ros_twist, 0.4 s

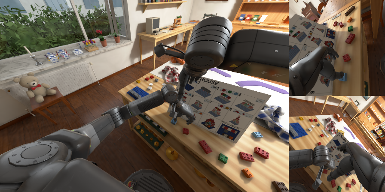R 436 25 331, 0 -1 -100, 100 0 0, 96, tips 15 -12 123, 21 106 124, 4 106 125, -13 107 122, -28 104 102. L 456 -31 82, 0 0 -100, -26 97 0, 54, tips 15 -12 125, 24 -81 125, 7 -81 125, -10 -40 66, -21 -40 59. Base. Head 25 42. Camera 94 35 593, 64 31 -70, 42 -91 -2

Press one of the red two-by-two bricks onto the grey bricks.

right_twist: {linear: {x: 0.000, y: -0.003, z: 0.000}, angular: {x: 0.00, y: 0.00, z: 0.00}}
right_gripper: {position: 0.096}
right_thumb: {thumb_x: 0.000, thumb_y: 0.000, thumb_z: 0.000}
right_index: {index_x: 0.000, index_y: 0.000, index_z: 0.000}
right_middle: {middle_x: 0.000, middle_y: 0.000, middle_z: 0.000}
right_ring: {ring_x: 0.000, ring_y: 0.000, ring_z: 0.000}
right_little: {little_x: 0.000, little_y: 0.000, little_z: 0.000}
left_twist: {linear: {x: -0.030, y: -0.080, z: -0.057}, angular: {x: -0.01, y: 0.00, z: -0.17}}
left_gripper: {position: 0.054}
left_thumb: {thumb_x: 0.000, thumb_y: 0.000, thumb_z: 0.000}
left_index: {index_x: 0.000, index_y: 0.000, index_z: 0.000}
left_middle: {middle_x: 0.000, middle_y: 0.000, middle_z: 0.000}
left_ring: {ring_x: 0.000, ring_y: 0.000, ring_z: 0.000}
left_little: {little_x: 0.000, little_y: 0.000, little_z: 0.000}
cmd_vel: {linear: {x: 0.000, y: 0.000}, angular: {z: 0.000}}
head: {pan: 0.00, tilt: 0.00}
